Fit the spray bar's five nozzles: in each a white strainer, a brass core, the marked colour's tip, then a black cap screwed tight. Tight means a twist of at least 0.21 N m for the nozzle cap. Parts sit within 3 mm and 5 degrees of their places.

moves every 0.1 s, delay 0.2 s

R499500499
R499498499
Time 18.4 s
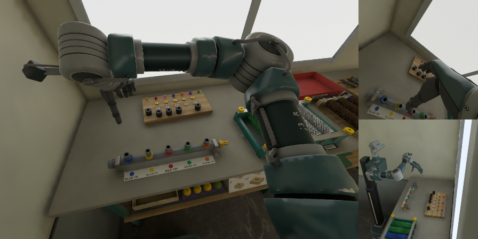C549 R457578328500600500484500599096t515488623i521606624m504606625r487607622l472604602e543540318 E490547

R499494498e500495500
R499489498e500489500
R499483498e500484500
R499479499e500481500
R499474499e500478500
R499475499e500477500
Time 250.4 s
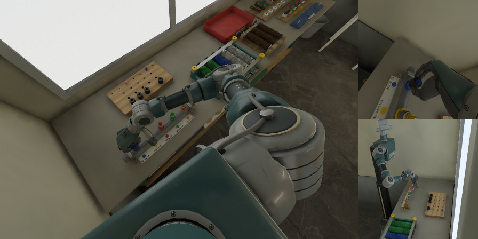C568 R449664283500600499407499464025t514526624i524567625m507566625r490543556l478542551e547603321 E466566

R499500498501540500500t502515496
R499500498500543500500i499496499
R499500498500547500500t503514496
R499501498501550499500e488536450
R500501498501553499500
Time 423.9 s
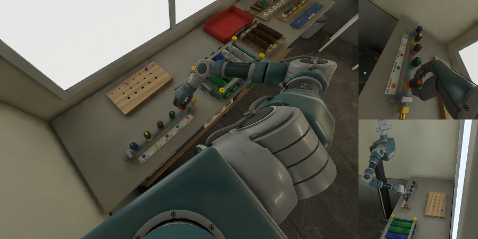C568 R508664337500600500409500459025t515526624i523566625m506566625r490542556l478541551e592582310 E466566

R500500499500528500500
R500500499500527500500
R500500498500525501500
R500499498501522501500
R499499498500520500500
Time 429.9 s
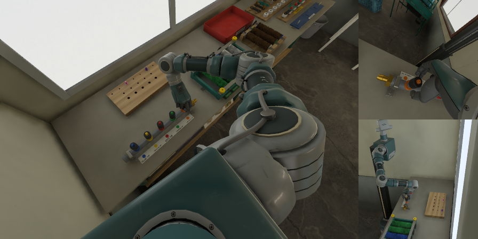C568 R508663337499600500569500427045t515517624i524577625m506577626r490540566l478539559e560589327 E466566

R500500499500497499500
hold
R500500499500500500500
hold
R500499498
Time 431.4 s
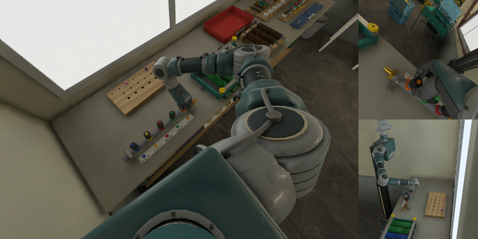C568 R508663337500600500577500436027t515526625i524567626m507568626r490540566l478539559e558587328 E466566

R500499499500507500500t501509497i499493498l501500497
R500499499500522500500r500500497
R499499499500536500500t501511498m499492498r500500497l501501497
R499499499501547500500t501512497i499493498m499491497r500500497
R499499499501553501500t502513497r500500497l500500498
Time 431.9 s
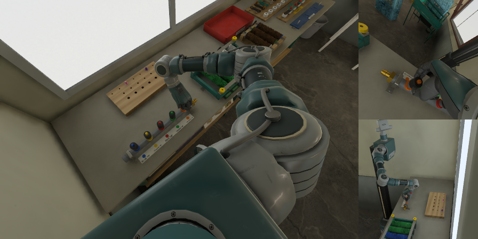C568 R508664337500600500548500412025t515527624i524567625m506567626r490540562l479540556e560587327 E466566

R499499499500556501500r500500497l500500498e532493489
R499499499500556501500t501513497l500500498
R499499499500555501500r500501497l500501498
R499499499501555501500
R499499499501554501500t500511498i499494499m500493498l500501498
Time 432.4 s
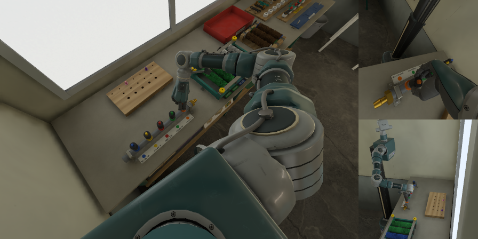C568 R508664337500600500460500408025t516527624i524567625m506566625r490540558l479540553e577585321 E466566

R499498499501550501500t500512497i499493499r499501499
R499498499500544501500t500513496m500492497l500501499
R499499499500537501500t500511497i499494498m500493497r500502499
R499499499501531501500t500509498i499496499m500494498
R499498499501527501500
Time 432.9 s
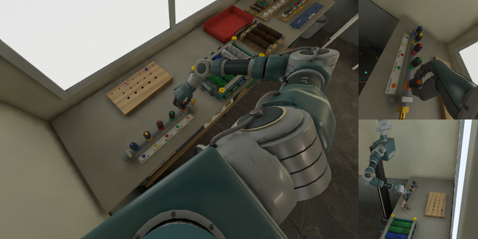C568 R507664337501600500405500470025t516526624i524566625m507566625r490542556l478542551e592576312 E466566

R499498499500524500500m499495498
R499499499500522500500r499501500
R499499498500520500500
R499499498500520501500t500511497i499495498
R499499498500520500500t499510498i499496499
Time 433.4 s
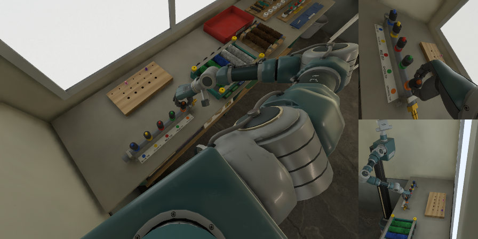C568 R507664337501600500401501517025t515526624i524566625m506566625r490543556l478542551e595571310 E466566

R499498498500519500500
R499499498500520500500
R499499498501521500500t501510498
R499499498501522500500
R499499499500523500500e501508496
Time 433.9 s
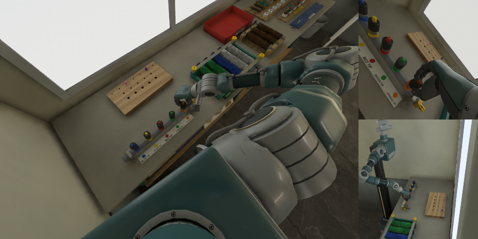C568 R507664337501600500414501551025t514526624i523566625m506566625r490543556l478542551e597573307 E466566

R499498499500526501500
R499499498501530501500t502512497i500495499
R499499498501535500500m500494498
R499499498500540500500t503514497m500493498
R499499498500544500500t503514496i499494498e483538494
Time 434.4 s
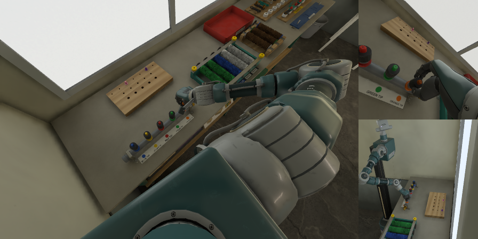C568 R507664337500600500447500585025t514526624i524566625m506566626r490543556l478542551e596582304 E466566

R499499498500546500500m500492497
R499499498500547500500
R499499497500545500500
R499499497500540500500
R499499497500529499500e475524497
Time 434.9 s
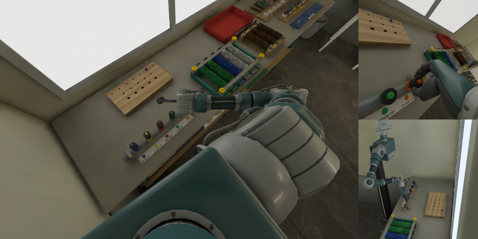C568 R507664337499600500527500596025t515527624i524566625m506566626r490543556l478542551e583605300 E466566

R499499497499514499500
R499499497499504499500
hold
hold
Rt501507499i499496499m500495499
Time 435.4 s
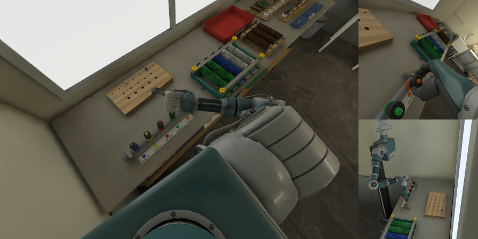C568 R507664336500600500552500586025t515527624i524567625m506567626r490543556l478542551e576612299 E466566

R499499497500498500500t500501500i500499500m500499500
Rt500499500i500501500m500501500
Rt500498500i500501500m500501500
R499500498499499500500t500498500i500502500m500502500
R499500499499496500500t500497500i500502500m500502500
R500500499500485500500t500492500i499507500m500509499r500499502l500499501
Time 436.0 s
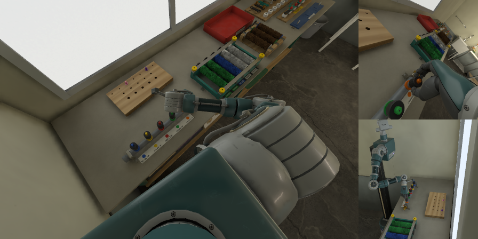C568 R507664336500600500550500586029t515526624i525570626m506569627r490543556l478542551e576611299 E466566

R500499499500471500500m500509498r500498506l501498505
R500499499500459500500r500499504l500499504
R500499499500451500500m500501499r500498506l501498504
R500499499500448500500m500499500r500499504l501498503
R499499499500448500500r500498503l501499503
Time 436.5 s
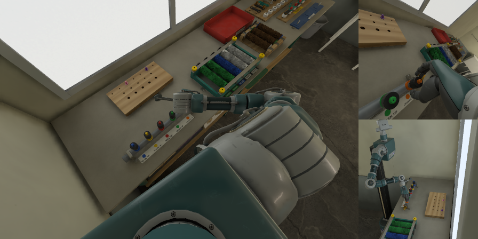C568 R507664337500600500505500600045t515518624i524577626m506579625r490542561l478540555e590597302 E466566

R499499499500451500500m500499501r500500502
R500499499500455500500r500500502l500500501
R500499499500462500500l500500501
R500499499500467500500l500500501
R500499499500471501500
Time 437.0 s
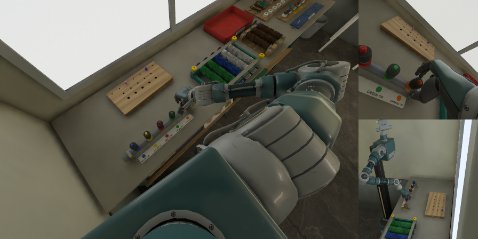C568 R507664337501600500426501567045t515517624i524577626m506577626r490540565l479539558e597576306 E466566

R500499500500474501500e495484511
R500499500500476500500
R500499501500477500500
R500500498500477500500
R499500497500475500500
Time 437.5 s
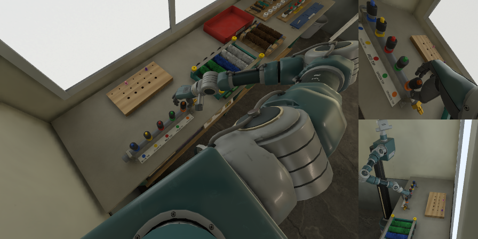C568 R508664337501600500402501520045t515517624i524577626m506577626r490540566l478539559e595569311 E466566

R499499497500472499500
R498499498500469500500
R498499498500462500500
R499499498500455500500
R499499499500451500500
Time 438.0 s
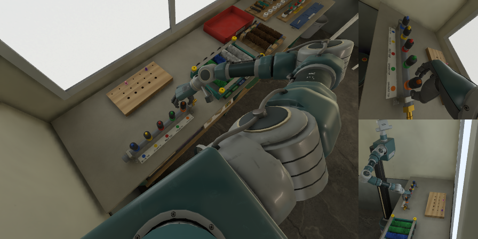C568 R507664337500600500404501473045t515517624i524577626m506577626r490540566l478539559e590574314 E466566

R499500499500448499500
R500500499500447499500e463516519
R500500498500447499500
R500500499501447499500
R500500498501447499500e465505515
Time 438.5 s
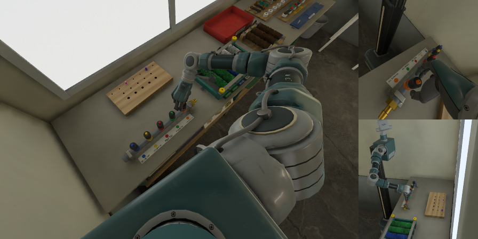C568 R507664337499600500463500407045t515517624i524577626m506577626r490540566l478539559e574583323 E466566

R500500499501448499500
R500500499501448499500e471498512
R500500499501454499500
R500500499501463499500
R501500499501477499500
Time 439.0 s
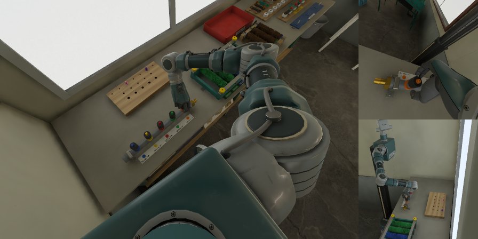C568 R508664337499600500561500421045t515517624i524577626m506577626r490540566l478539559e559584329 E466566

hold
R500500499
hold
hold
hold
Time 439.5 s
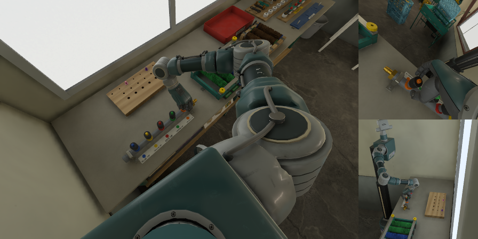C568 R508664337499600500576500435045t515517624i524577626m506577626r490540566l478539559e557584330 E466566

Rt500504501i500495500m500495500
Ri500494500m500494500
Rt500505500i500494500
Rt500506500i500494500m500494500
Rt500506500i500494500m500494500
Ri500494500m500494500
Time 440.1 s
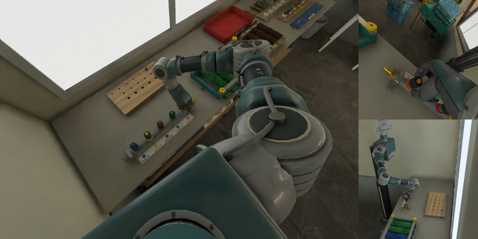C568 R508664337500600500575500434031t515524625i524569626m506569626r490540566l478539559e557584330 E466566

Rt499505499i500499499m500499499
Rt500505499i500496499m500497499
Rt500510497i499494498m500495498r500500498l501501498
Rt501514496i499490498m500492497r500500497
R500499498500504500500t501514496m500492497l501501497
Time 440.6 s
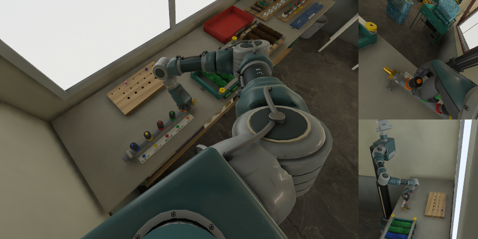C568 R508664337500600500575500434026t515527624i524568626m506568626r490540565l479539558e557584330 E466566

R500499499500517500500r500500497
R499499499500531500500r500500497l500500498
R499499498500543500500l500500498
R499499498500550501500t503514497r500500497l500500498e525497492
R500499498500553501500
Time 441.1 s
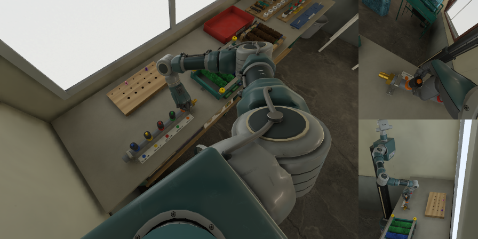C568 R508664337500600500543500410025t515527624i525567626m506567625r490540561l479540555e561585328 E466566

R500498498500553501500r500501497l500501498
R499498498500553500500
R499499498500552500500
R499499498500552501500r500501498l500501498e536483483
R499498498501550501500
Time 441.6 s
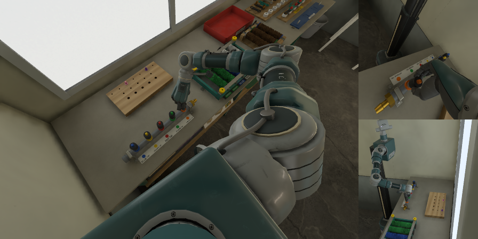C568 R507664337501600500449500414025t515526625i525566626m506566625r490541558l478541553e578581320 E466566

R499498498501545501500
R499498498500538501500
R499498498500532501500t504516496i498493498r500501499
R499498498501527501500
R499498498501523501500
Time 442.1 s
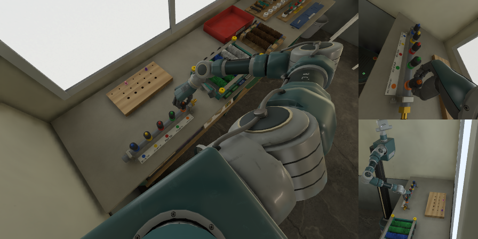C568 R507664337500600500402500479025t515526625i524566626m506566625r490542556l478542551e591573313 E466566

R499498498500521500500
R499498498500520500500
R499498498500519500500
R499498498500518500500
R498498497500517500500
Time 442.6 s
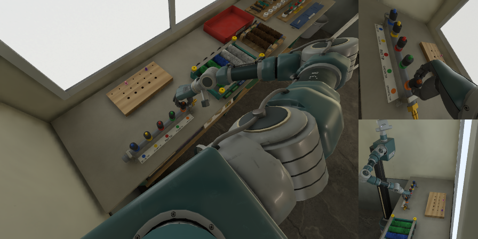C568 R508665337501600500401501516025t515526625i524566626m506566625r490543556l478542551e595569311 E466566

R498498497500517500500
R498498497500518501500
R498498497500519501500
R498498497500520500500
R498498497500521500500
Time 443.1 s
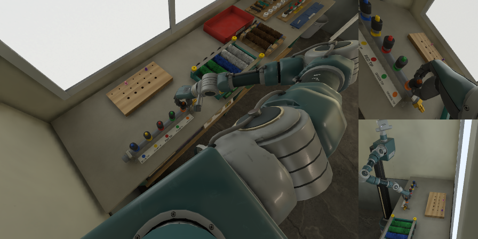C568 R507665337500600500410501544025t515526625i524566626m506566625r490543556l478542551e596571309 E466566

R498498498501522500500
R498498498501525501500
R498498497500530501500e496513499
R498498498500535500500
R498498498500539500500
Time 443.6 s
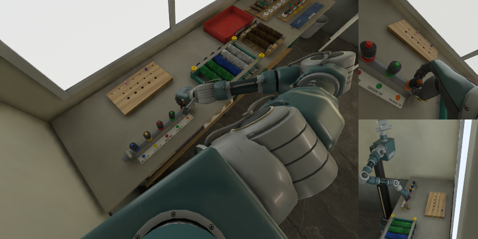C568 R507665337500600500443500582025t514527625i524566626m506567625r490543556l478542551e596577307 E466566

R499498497500542500500t506515496m500494498
R499498498500544500500
R499498497500546500500
R499498497500545500500
R499499497500540499500
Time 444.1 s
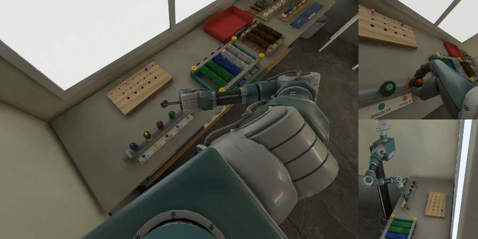C568 R507665336499600500517500598025t516527624i524567626m506567626r490543556l478542551e586595306 E466566

R498499497500531499500e475524499
R499498497500517499500
hold
hold
R499498498499499499500t503512497
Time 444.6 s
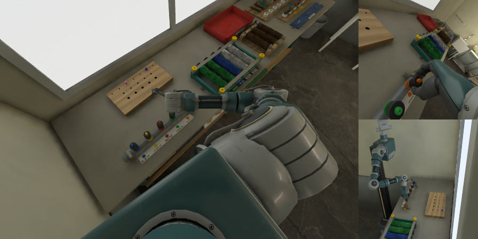C568 R508665336500600500551500586025t516528624i524567626m506567626r490543556l478542551e577606304 E466566

Rt501505499i499496499m500497499
R499499498500499500500t499500500i500501500m500501500
R499499498500499500500t500499500
Rt500498500i500502500m500502500
R499499498499497500500t501498500i500502500m500502500
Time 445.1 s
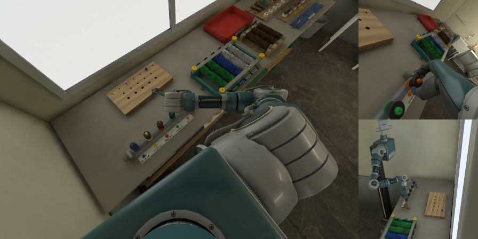C568 R507665337500600500550500587028t516526625i524569626m506569626r490543556l478542551e577606305 E466566

R499499498500484500500t500496500i500503500m500503500
R500499499500470499500t500491500i500508499m500509499r500500503l500499504
R501500499500458499500t499492500i500506499r500499503l500499503
R501500499500450500500t499495500m500504500r500498507l501498506
R500499498500447500500r500499504l500500503
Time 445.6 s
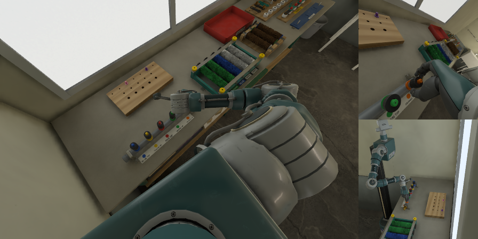C568 R507665337500600500504500600045t516518625i524577625m506578625r490542559l478541554e585597306 E466566

R500499498500447500500m500498500l500500503
R500499499500451500500r500500502l500500502
R500499500500456500500
R500499499500462500500r500500502
R500499499500468500500r500500502l501500501
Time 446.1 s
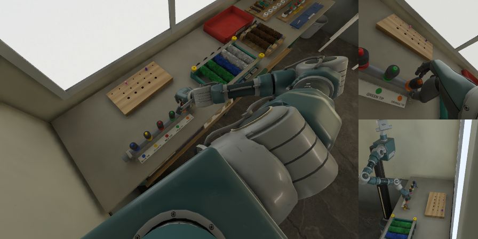C568 R507665336501600500425501566045t515517625i524577625m506577625r490541564l478540558e596576308 E466566

R500499499500473500500
R500500500500475500500e496487509
R500500500500477500500r500499501l500499501
R500499500500479500500
R500500498500478500500
